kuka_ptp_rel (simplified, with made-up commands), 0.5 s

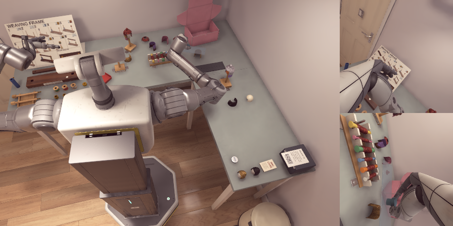R joints 31 46 -33 101 5 -71 7, 729 -405 948, 29 -64 -71, 92 38 4, 10, tips 16 33 134, 17 69 135, 7 48 68, -11 47 60. L joints 8 74 22 132 -122 71 -62, 542 339 1198, 66 -62 -43, -63 -76 14, 104, tips 9 10 133, 25 -112 135, 6 -113 135, -11 -113 131. Torso joints 741. Base. Camera -411 -188 1954, 53 -4 -85, -9 -100 -1

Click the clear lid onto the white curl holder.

R: PTP_REL {A1 4.16, A2 -4.37, A3 -5.91, A4 -0.80, A5 4.41, A6 8.85, A7 -8.26}
R: GRIP(0.0)
